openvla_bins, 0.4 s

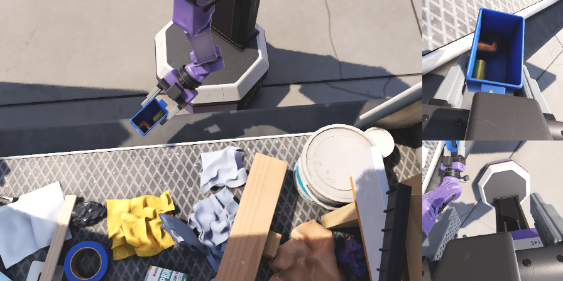R -224 -374 638, -1 31 95, -77 -61 20, 94. L -155 -82 1054, -70 61 38, -69 -72 -12, 60. Camera 1130, 1 -31 -95

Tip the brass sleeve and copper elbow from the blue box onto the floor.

128 128 128 128 128 128 255 71 166 120 184 77 147 150
